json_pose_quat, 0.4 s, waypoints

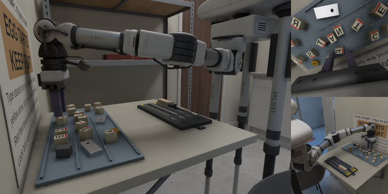R 909 -54 56, 0 -1 -100, 27 96 -1, 35. Base. Camera 913 515 194, -45 -87 -20, -88 47 -2
{"arm": {"position": [0.909, -0.054, 0.056], "rotation": [0.001, 0.139, 0.990, -0.003], "gripper": 0.035}, "base": [0.000, 0.000, 0.000]}

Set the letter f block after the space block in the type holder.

{"arm": {"position": [0.909, -0.054, 0.036], "rotation": [0.002, 0.134, 0.991, -0.002]}}
